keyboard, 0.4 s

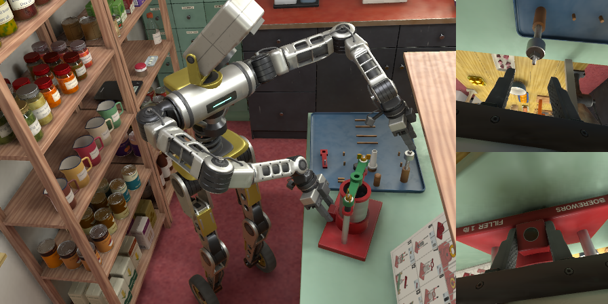R 210 1113 940, 52 82 -25, 44 0 90, 39. L 490 965 1090, 48 86 -16, 33 0 95, 49. Base. Camera 2031, -7 65 75, 99 11 0

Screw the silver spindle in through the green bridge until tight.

R> x12 L> f31 s1 j1
